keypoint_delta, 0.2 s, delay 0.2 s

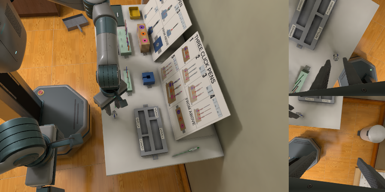R -195 636 101, 0 100 0, 11 0 -99, 128. L -74 822 372, 0 100 0, -70 0 -71, 39. Camera 922, 7 88 47, 100 -8 0

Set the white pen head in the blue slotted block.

R500500500500500500500500500 L502540502501501499500501500
